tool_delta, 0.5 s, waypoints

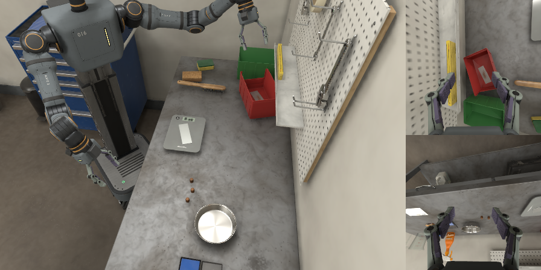R -344 854 558, 42 90 -14, 32 0 95, 81. L 223 653 1085, 31 86 -39, -91 39 13, 80. Camera 1003, 0 76 66, 100 0 0

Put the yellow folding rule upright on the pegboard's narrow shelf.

done
